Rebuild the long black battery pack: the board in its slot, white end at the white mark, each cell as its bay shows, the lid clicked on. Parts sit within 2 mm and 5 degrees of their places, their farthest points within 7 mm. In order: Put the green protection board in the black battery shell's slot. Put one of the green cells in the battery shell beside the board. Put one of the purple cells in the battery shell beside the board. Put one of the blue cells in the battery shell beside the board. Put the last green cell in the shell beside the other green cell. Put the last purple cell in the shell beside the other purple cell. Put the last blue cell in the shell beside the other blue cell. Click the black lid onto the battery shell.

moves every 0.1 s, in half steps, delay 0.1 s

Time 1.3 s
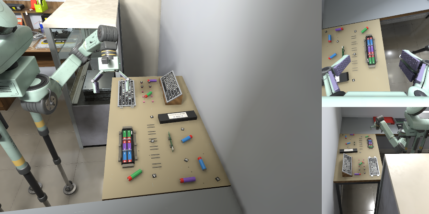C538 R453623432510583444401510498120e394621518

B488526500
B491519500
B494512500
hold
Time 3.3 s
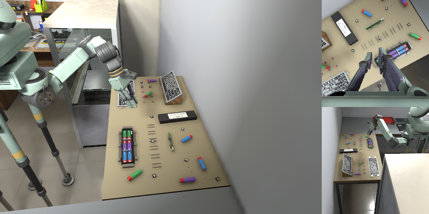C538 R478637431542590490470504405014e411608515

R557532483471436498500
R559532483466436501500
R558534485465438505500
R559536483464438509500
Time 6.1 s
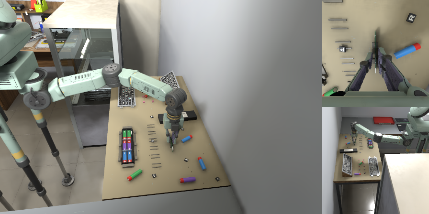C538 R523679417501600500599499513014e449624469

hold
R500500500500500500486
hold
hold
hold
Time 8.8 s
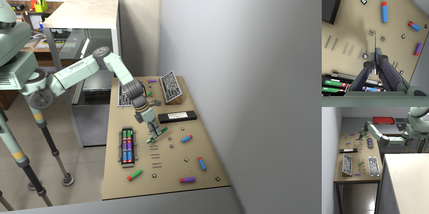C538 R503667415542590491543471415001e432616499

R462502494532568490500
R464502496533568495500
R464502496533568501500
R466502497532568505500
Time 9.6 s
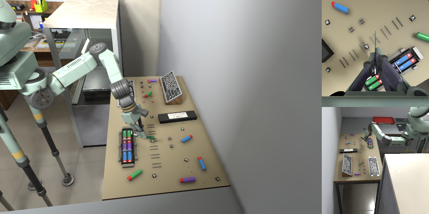C538 R487668413533594489443511419001e428612501

R468510495522572517500
R470514496520572518500
R470516496517568519500
R473520494513560520500
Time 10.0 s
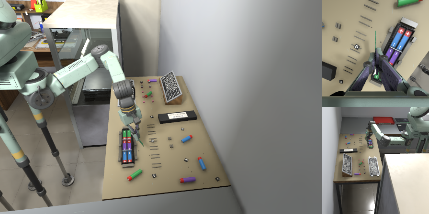C538 R481670412519598491413513453001e431614500

R480520497507542519500
R488516497503526518500
R496508499503512511500
R498504499
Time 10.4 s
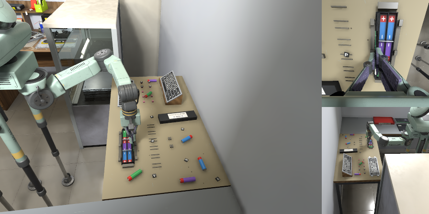C538 R477674412503600493401502484001e435618496

hold
hold
R500502500
R499504498501498498500
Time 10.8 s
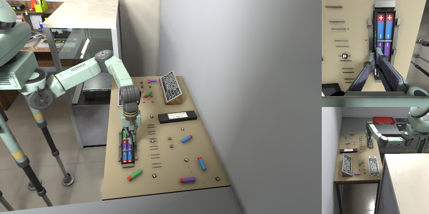C538 R476674412501600494401500486001e435619496

R499508498
R500508500
R499508502
R499506504
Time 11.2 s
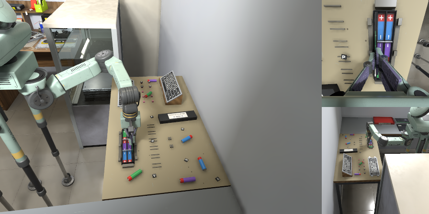C538 R476676411502600494401501486001e435619496

R498504506
R500504506502500501500
R499506502508500502500
R500506500512500501500
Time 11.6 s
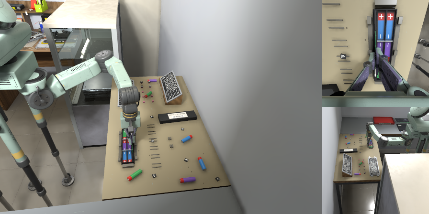C538 R476676412501600496401501486001e436619495

R501510498
R501514498
R501516498
R500516500
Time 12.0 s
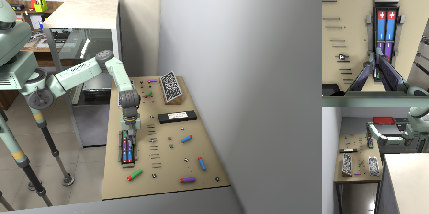C538 R476679411501600500401501486001e437618493

hold
hold
R500506500499500502500
R500502500499500502510
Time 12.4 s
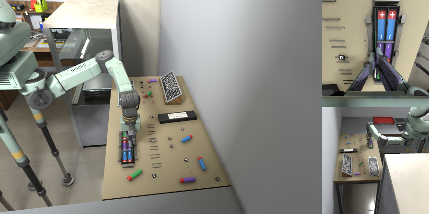C538 R476679411501600500401501486001e437618493

R500502500500500500507
R501500498500500500500
hold
hold
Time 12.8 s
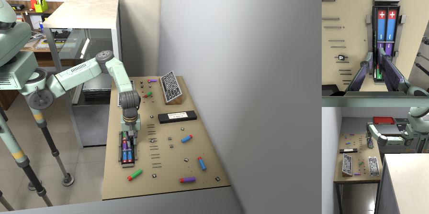C538 R476679411501600500401500485013e437618493

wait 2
R500490500
R499480502
R499466510498502493500
R500456523497504487513
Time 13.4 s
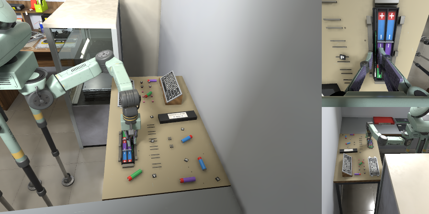C538 R476677411501600500401501486013e437618493

R502454551496508478500
R505460578496512470500e432498581
R509468602501516467500e416506591
R511474617505520466500e402510591
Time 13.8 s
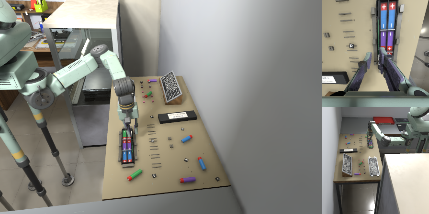C538 R477668421516599497402515491024e427615504

R513482624511520470500
R513488630516518471500
R514494629521518479500
R515496633523518484500
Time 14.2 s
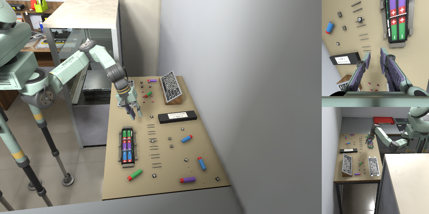C538 R479664446537593499407537506026e406617521

R516498629523516492500
R517502632521516498500
R518506630515518504500
R519510632512518510500
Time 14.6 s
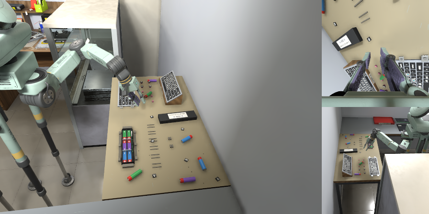C538 R483663477545589509413541526026e386621531

R520514630507520512500
R519516626501522513500
R516520613492524512500
R514522599489524511500
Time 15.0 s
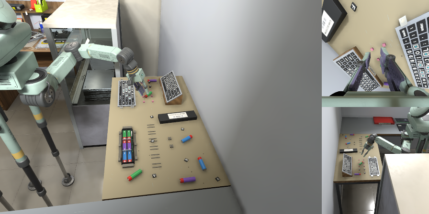C538 R486666500539592506414534538026e381625533

R511526578485522508500
R509524557484520504500
R506520539483516501500
R504514524483510501500
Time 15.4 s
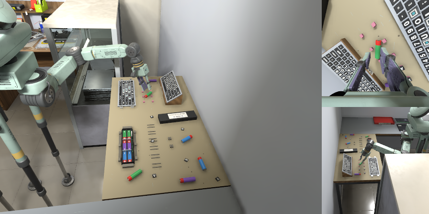C538 R488671519532594488420534549026e381635534

R502508509
R501504502498502501500
hold
hold
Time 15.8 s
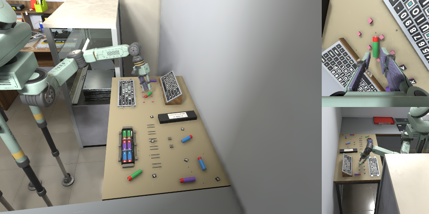C538 R489673521531593481421536549026e382637534

R501506496
R502514492
R503524488
R505528489
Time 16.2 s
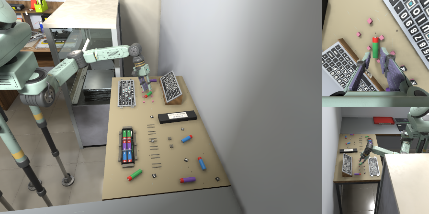C538 R489675520531593481421536549026e382638534

R507526491
R507520496
R505514497
hold
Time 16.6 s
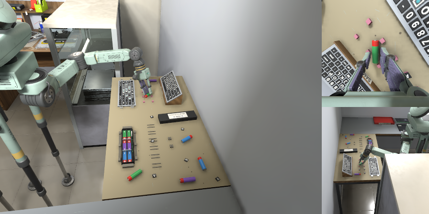C538 R490680518531593481421536549026e383640534

hold
R500502500500500500474
hold
hold
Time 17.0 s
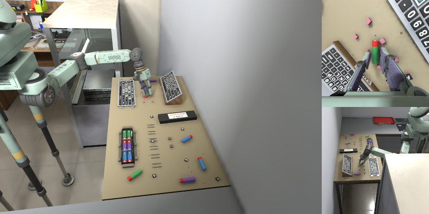C538 R490680518531593481421536550025e383640534

hold
hold
hold
hold
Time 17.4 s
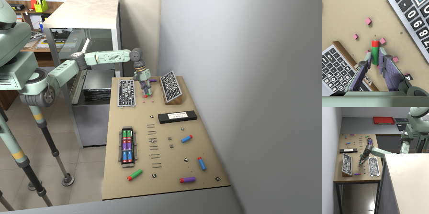C538 R490680518531593481421536549017e383640534

hold
R500490500
R500480500
R500464494502500499500
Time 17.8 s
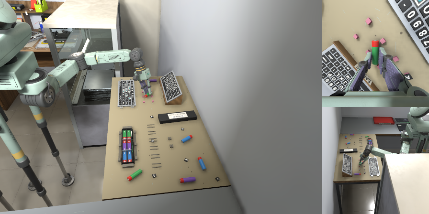C538 R490679518531593481421536549017e383640534

R496456484507496498500
R489452459514490494500
R482454431522482489500e481462501
R476462402522476488500e486458498
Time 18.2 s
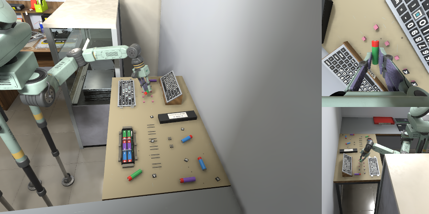C538 R489670513535593490420535548017e382634534

R472472384518474486500e498450493
R471484375510474486500
R469488373504474487500
R470494371495476488500
